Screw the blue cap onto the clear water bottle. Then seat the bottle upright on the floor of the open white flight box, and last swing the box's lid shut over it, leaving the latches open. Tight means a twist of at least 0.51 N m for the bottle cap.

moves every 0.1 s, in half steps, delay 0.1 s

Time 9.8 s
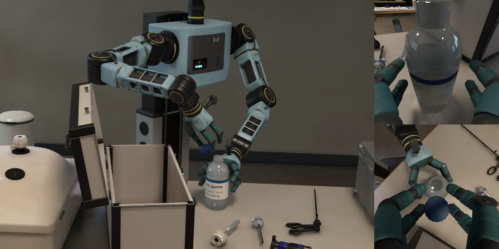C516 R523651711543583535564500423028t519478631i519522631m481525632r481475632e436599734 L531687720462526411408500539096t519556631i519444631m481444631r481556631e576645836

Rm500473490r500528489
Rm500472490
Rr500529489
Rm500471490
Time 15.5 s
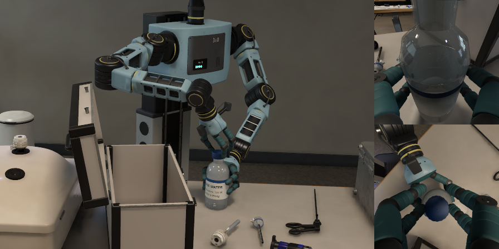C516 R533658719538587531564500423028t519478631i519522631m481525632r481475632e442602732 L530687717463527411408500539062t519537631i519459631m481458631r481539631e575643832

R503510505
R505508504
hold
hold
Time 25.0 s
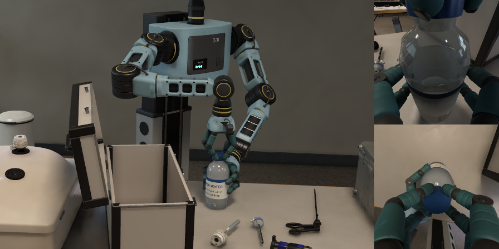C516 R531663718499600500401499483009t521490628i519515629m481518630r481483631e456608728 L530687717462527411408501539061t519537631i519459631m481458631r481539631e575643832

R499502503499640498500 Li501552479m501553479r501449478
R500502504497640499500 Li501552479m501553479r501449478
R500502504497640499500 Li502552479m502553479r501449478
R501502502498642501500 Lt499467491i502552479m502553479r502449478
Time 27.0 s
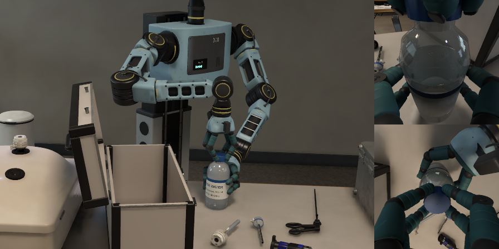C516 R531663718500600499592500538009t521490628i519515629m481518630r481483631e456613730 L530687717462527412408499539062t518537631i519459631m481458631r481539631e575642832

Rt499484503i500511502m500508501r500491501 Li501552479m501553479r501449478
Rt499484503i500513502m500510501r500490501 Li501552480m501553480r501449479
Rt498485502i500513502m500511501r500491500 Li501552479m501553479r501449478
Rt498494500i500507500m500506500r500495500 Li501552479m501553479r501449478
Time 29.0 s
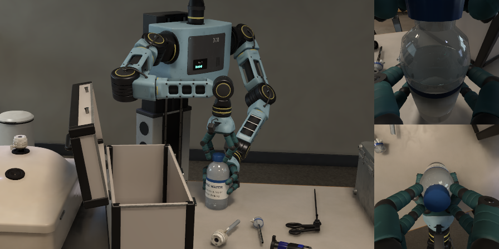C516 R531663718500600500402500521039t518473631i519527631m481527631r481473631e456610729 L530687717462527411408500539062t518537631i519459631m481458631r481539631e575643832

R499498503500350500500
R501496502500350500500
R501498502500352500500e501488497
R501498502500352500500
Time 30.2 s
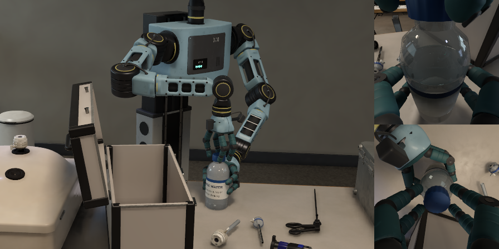C516 R531663718500600500563500422039t518473631i519527631m481527631r481473631e455607728 L530687717462527411408500539062t518537631i519459631m481458631r481539631e575642832

hold
hold
hold
Rt500504500i500496500m500496500r500504500
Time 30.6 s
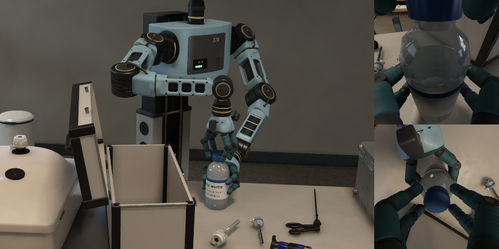C516 R531663718500600500576500435039t518473631i519527631m481527631r481473631e455606728 L530687717462527411408500539062t518537631i519459631m481458631r481539631e575642832

Rt500506500i500494500m500495500r500505500
Rm500495500r500505500
Rt500506500i500494500m500495500r500505500
Rt500506500i500494500m500495500r500505500
Rt500506500i500494500m500498500r500505500
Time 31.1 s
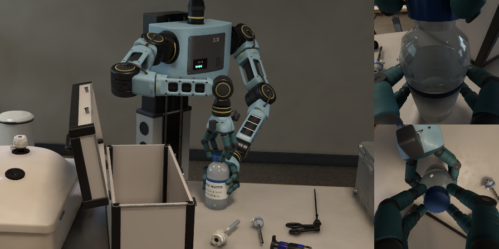C516 R531663718500600500576500435025t518480631i519521631m481522631r481478631e455606728 L530687717462527411408500539062t518537631i519459631m481458631r481539631e575642832

Rt500506500i500494500m500500499r500501500
R501500502t500504498i500494498m500493498r500506498
Rt500516493i500476489m500474489r500525489
Rt500523487i500465479m500462480r500537480
Rt500522489m500465481r500535481
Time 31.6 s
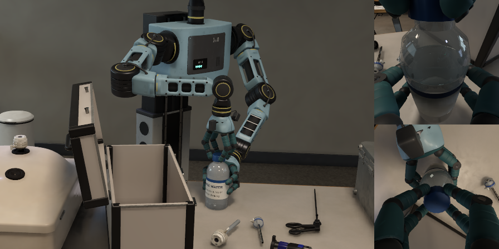C516 R531663718500600500576500435017t519484631i519517631m481520631r481480631e455607728 L530687717462527411408500539062t518537631i519459631m481458631r481539631e575642832

R499500503t500522489i500467480m500464480r500536479
Rt499524488i500463476m500461476r500540475
Rt499526485i500460471m500458471r500543470
Rt499527484i500459469m500456469r500544468
hold
R499500503
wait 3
R499502503
hold
R499500503500502500500
R499500503500536500500
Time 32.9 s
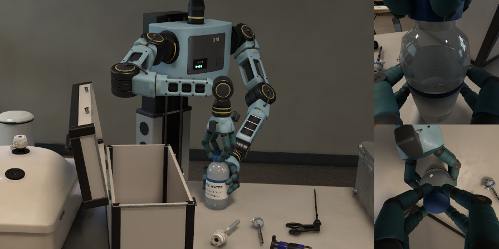C516 R531663718500600499576499435011t520487629i519515630m481518630r481482630e455607728 L530687717462527411408500539062t518537631i519459631m481458631r481539631e575642832

R501500502500580500500
R501500502500616500500
R500502504502634499500
R500500504502638499500t498526485i501459469m501457470r501544468
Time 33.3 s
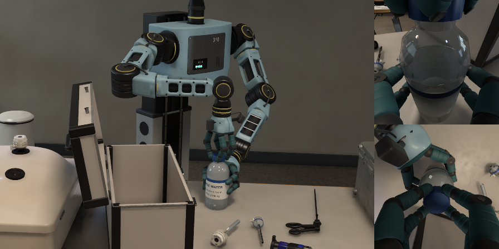C516 R531664718500600499541499409011t520487629i519515630m481518630r481482630e456608728 L530687717462527411408500539062t518537631i519459631m481458631r481539631e575642832

R500500504499640498500
R499500503500640500500
R499502503500640500500
R499502503499640498500
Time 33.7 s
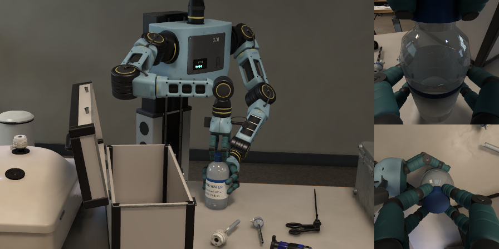C516 R531664718499600500462499407011t520487629i519515630m481518630r481482630e456609728 L530687717462527411408500539062t518537631i519459631m481458631r481539631e575642832

R500500504499640498500
R500500504499638498500
R502502504499638498500
R502502504499638498500
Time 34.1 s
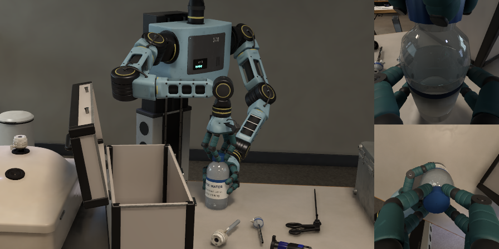C516 R531664718500600500411499454011t520487629i519515630m481518630r481482630e456610729 L530687717462527411408500539061t518537631i519459631m481458631r481539631e575642832

R502502504499640498500
R501502502499640498500t498525486i501459469m501457469r501544468
R501502502500640500500
R501502502500640500500i501459469m501457469r501544468
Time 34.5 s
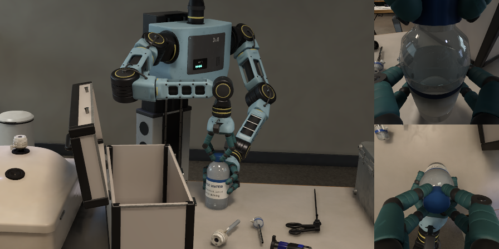C516 R531664718500600500409500541011t520487629i519514630m481518630r481482630e456612729 L530687717462527411408500539061t518537631i519459631m481458631r481539631e575642832

R502502504500638500500i501459469m501457469r501543468
R502502504499614498500i501459469m501457469r501543468
R502502504499586498500i501459469m501457469r501543468
R502500504499560498500i501459469m501457469r501543469
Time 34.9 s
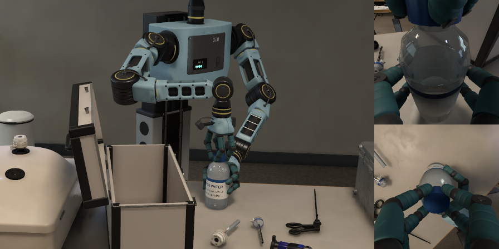C516 R531664718500600500455500589011t519487629i519514630m481518630r481482630e456613729 L530687717462527411408500539061t518537631i519459631m481458631r481539631e575642832

R501502502500550500500i501459469m501457469r501543469
R501502502500546500500i501459469m501457469r501543468
R501502502500544500500i501459469m501457469r501543468
R504500503498544501500i501459469m501457469r501543468
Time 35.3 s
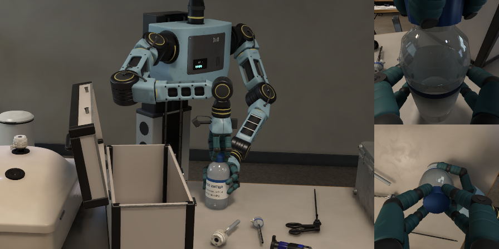C516 R531664718500600500487500599011t519487629i519514630m481518630r481482630e456614730 L530687717462527411408500539061t518537631i519459631m481458631r481539631e575642832

R504500503498544501500i501459469m502457469r501543469
R503502501498546501500i502459469m502457469r502543469
R501502502500546500500i502459469m502457469r502543469
R501500502499546498500i502459469m502457469r502543469
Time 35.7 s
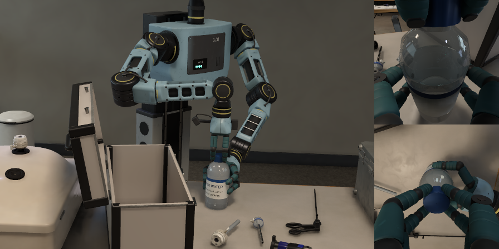C516 R531664718500600500511500599012t519486629i519514630m481518630r481483630e456614730 L530687717462527412408499540061t518537631i519459631m481457631r481539631e576642832

R501500502499546498500i502459469m502456468r502543469
R503502501500540500500i502459469m502456468r502543469
R503502501500532500500i502459469m502456468r502542469
R503500501500524500500i502459469m502456468r502542469
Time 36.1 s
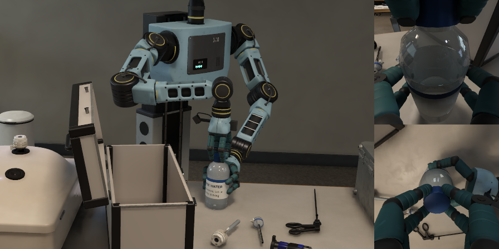C516 R531664718500600500535500594012t519486629i519514630m481518630r481483630e456615730 L530687717461527412409499541061t518536631i519459631m481457631r481538631e577641831

R499498503500492500500i502459469m502456468r502542469 L499498503500500500500
Ri502459469m502456468r502542469
Ri502459469m502456468r502542469
Ri502459469m502456469r502543469
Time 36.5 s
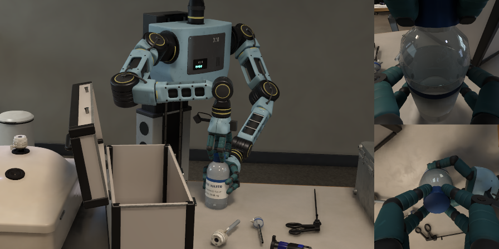C516 R531664718500600501535499594012t519486629i519515630m481518630r481483630e456615730 L530687718459528413409499542061t518536630i519459631m481457631r481538631e578639830

Ri502459469m502457469r502543469
Ri502459469m502457469r502543469 Lt500483498i500529494m500529495r500472494
Ri502459469m502456469r502543469 Lt500501500i500501500m500499500r500499500
Ri502459469m502456469r502543469 Lt500502500i500498500m500498500r500502500
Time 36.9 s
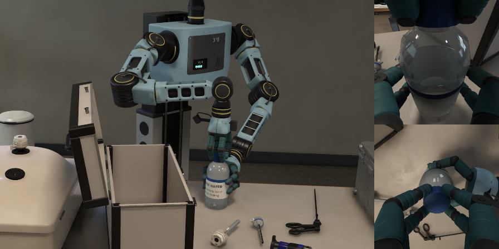C516 R531664718500600501534499594012t519486629i519515630m481518630r481483630e456615730 L530687718460528413409499541062t518537631i519459631m481457631r481539630e577640831

Ri502459469m502456469r502543469 Lt500504500i500496500m500496500r500504500
Ri502459469m502456469r502543469 L501498502t500511500i500491500m500491500r500510500
Ri502459469m502456469r502543469 Lt500521500i500482500m500482500r500519500
Ri502459469m502456469r502543469 Lt500516500i500487500m500488500r500515500
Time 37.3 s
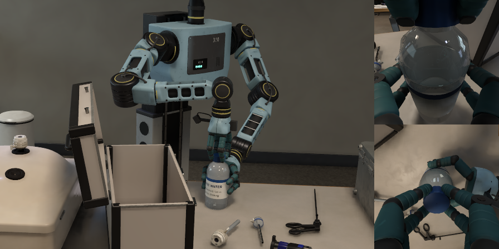C516 R531664718500600501534499594012t519486629i519515630m481518630r481483630e456615730 L530687717460528412409499541077t518545631i519452631m481451631r481545631e577640831

Ri502459469m502456469r502543469 Lt501508500i500494500m500495500r500509500
Ri502459469m502456469r502543469 Lm500502500r500502500
Ri502459469m502456469r502543469
R498490501497500499500t498525487i502459469m502456469r502543469 L502498508
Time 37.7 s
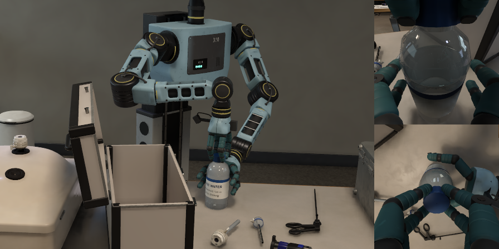C516 R531664718500600501534499594012t519486629i519515630m481518630r481483630e456615730 L530687717460528412409499541098t519557631i519443631m481443631r481557631e577640831

R496476500i502459469m502456469r502543469 L506498520
R487446497494496501500i502459468m502456468r502543468 L513496538
R478408496489492501500i502459468m502456468r502543468 L524494564
R465378493485488501500i502459469m502456468r502543468 L534488584500500500500
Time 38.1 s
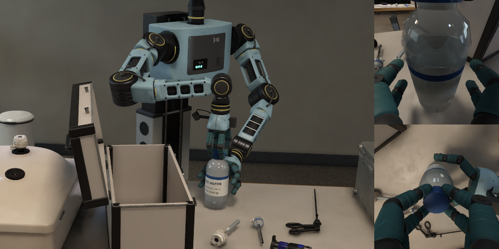C516 R530660717500600499534501594012t519486629i519514630m481518630r481483630e455614730 L532687720461528412409499541098t519557631i519443631m481443631r481557631e578643834

R454364494479488502500i502459469m502456468r502543468 L539484593502500499500
R447362493474486502500i502459469m502456468r502543468 L540478594505500497500
R444366495472486503500i502459469m502456468r502543468 L538472591511500495500
R441368494471486504500i502459469m502456468r502543468e460442505 L539464588516500492500
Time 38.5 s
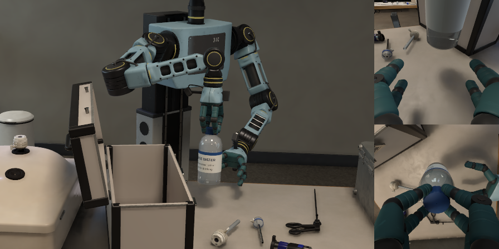C516 R522638716501599486527513596012t519486629i519514630m481518630r481483630e450606729 L538685735461531413409499541098t519557631i519443631m481443631r481557631e581652853

R439368495469486505500i502459469m502456468r502543468e465442507 L538458586520500490500
R438370494469486505500i502459469m502456468r502543468e464446509 L538456582521500489500
R435372491469486505500i502459469m502456468r502543468e457446517 L532460576522500491500e516498539
R426388479471486504500i502459469m502456468r502543468e443448529 L525466561519500493500e520494539
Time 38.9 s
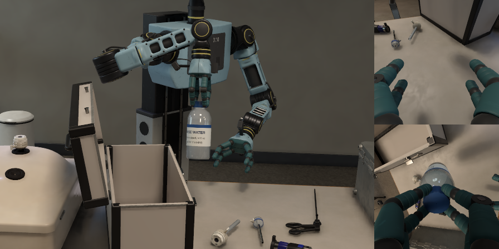C516 R512617714501595470518530594012t519486630i519514630m481518630r481483630e443597731 L544679749463542417409500541098t519557631i519443631m481443631r481557631e582655868

R412416460474484507500i502459469m502456468r502543468 L517474545513500495500
R399452439477482507500i502459469m502456468r502543468 L510484529509500495500
R392480425482482509500i502459469m502456468r502543468
R391500419485482510500i502459469m502456468r502543468
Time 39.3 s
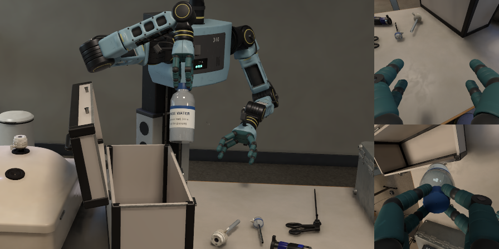C516 R498605706502590457508543590012t519486630i519514630m481518630r481482630e432590737 L548675756465550421409500540098t519557631i519443631m481443631r481557631e585655874

R392510416488482511500i502459469m502456468r502543468 L500498504
R405528416494482510500i502459469m502456468r502543468
R424554418505480509500i502459469m502456468r502543468
R448580421518480509500i502459469m502456468r502543468
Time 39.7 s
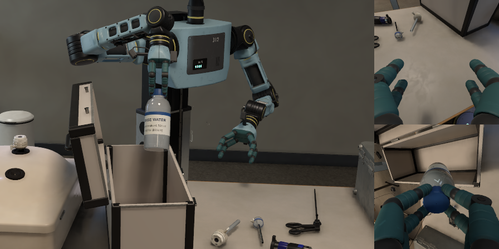C516 R481608691502589454496546589012t519486630i519514630m481518630r481482630e418587750 L548675757465551421409500540098t519557631i519443631m481443631r481557631e586654874

R470602425530480509500i502459469m502456468r502543468 L501500502
R488614432536480509500i502459469m502456468r502543468
R497620437538482508500i502459469m502456468r502543468
R498622440537484506500i502459469m502456468r502543468
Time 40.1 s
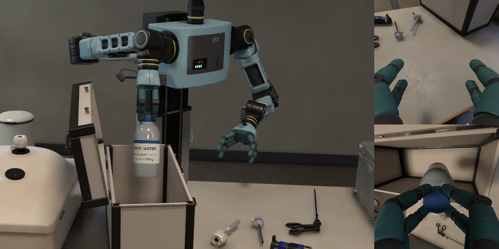C516 R476625678502596471483529594012t519486630i519514630m481518630r481482630e420588748 L548675756465551421409500540098t519557631i519443631m481443631r481557631e586654874

R500624444536486504500i502459469m502456468r502543468
R501620450531486504500i502459469m502456468r502543468
R503610458527488504500i503459469m502456468r502543468
R503594471520492503500i503459469m503456468r503543468
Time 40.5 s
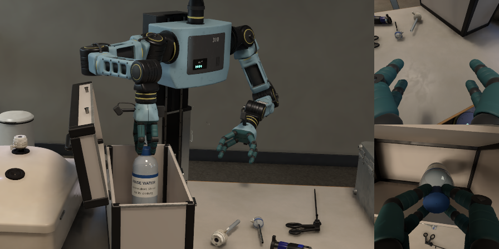C516 R475646669501600492474508596012t519486630i519514630m481518630r481482630e430594738 L548675756465551421409500540098t519557631i519443631m481443631r481557631e586654874

R503578485i503459469m503456468r503543468
R504558494504498500500i503459469m503456468r503543468
R503540501i503459469m503456468r503543468
R502522504i503459469m503456468r503543468
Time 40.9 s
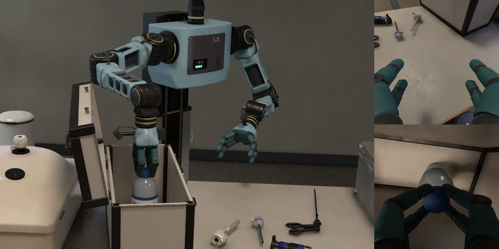C516 R475660665500600500472500596012t519486630i519514630m481518630r481482630e438599733 L548675756465551421409500540098t519557631i519443631m481443631r481557631e586654874

Ri503459469m503456468r503543468
Ri503459469m503456468r503543468
Ri503459469m503456468r503543468
Ri503459469m503456468r503543468
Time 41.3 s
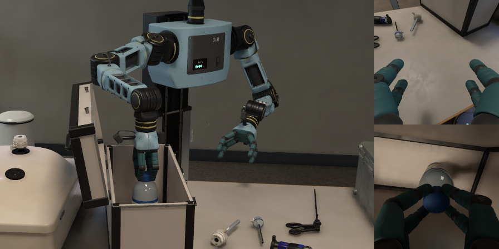C516 R476661665501600500472501596012t519486630i519514630m481518630r481482630e439600733 L548675757465551421409500540098t519557631i519443631m481443631r481557631e586654874

Ri503459469m503456468r503543468
Ri503459469m503456468r503543468
Ri503459469m503456468r503543468
R499496503i503459469m503456468r503543468
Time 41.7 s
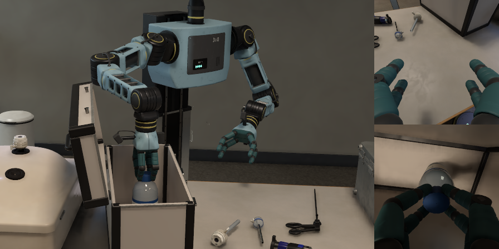C516 R476662665501600500472501596012t519486630i519514630m481518630r481482630e439600733 L548675756465551421409500540098t519557631i519443631m481443631r481557631e586654874

Rt498525487i503459469m503456468r503543468
Ri503459469m503456468r503543468
Ri503459469m503456468r503543468
R500494504i503459469m503456468r503543468
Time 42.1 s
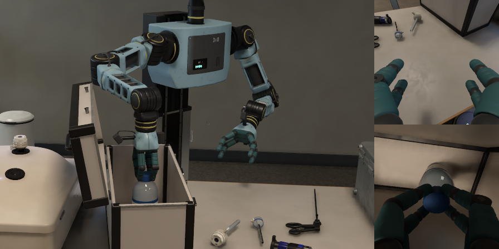C516 R476662665501600500472501596012t519486630i519514630m481518630r481482630e439600733 L548675756465551421409500540098t519557631i519443631m481443631r481557631e586654874

Ri503459469m503456468r503543468
Ri503459469m503456468r503543468
Ri503459469m503456468r503543468
R499498503t499518492i502468481m502466480r502534480
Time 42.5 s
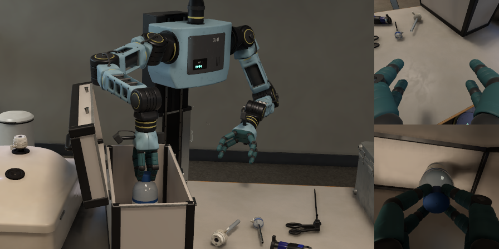C516 R476661665501600500472501596012t519486630i519514630m481518630r481482630e439600733 L548675756465551421409500540098t519557631i519443631m481443631r481557631e586654874

Rt500505498i501490496m501489496r501511496
Rt500499500i500501500m500501500r500499500
Rt500497500i500503500m500503500r500497500
R502498504t499495500i500506500m500505500r500496500
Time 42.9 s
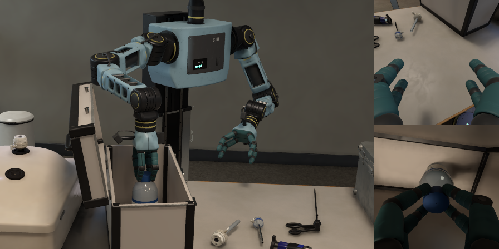C516 R476661665501600499472501596016t520484630i519516630m481520631r481480631e439600733 L548675757465551421409500540098t519557631i519443631m481443631r481557631e586654874

Rt499488500i500512500m500510500r500491500
Rt499487501i500514500m500511500r500490500
Rt499487501i500508501m500505501r500493500
Rt500496500r500499500
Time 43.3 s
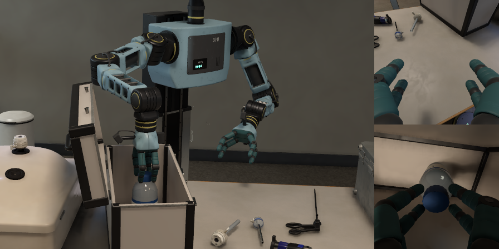C516 R476661665500600500472501596039t519472631i519527631m481529631r481471631e439600733 L548675756465551421409500540098t519557631i519443631m481443631r481557631e586654874

Rt500501500i500499500m500498500
Ri500499500
Rm500499500
R499494503
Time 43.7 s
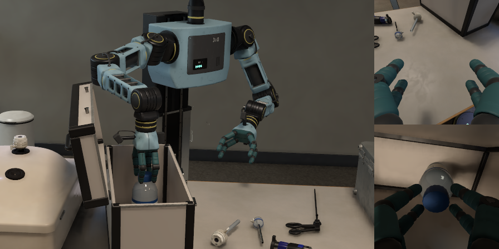C516 R476661665500600500472501596041t519471631i519528631m481528631r481471631e439600733 L548675756465551421409500540098t519557631i519443631m481443631r481557631e586654874

R499482503
R499460503498500501500
R497418504493500499500
R494380501487498497500
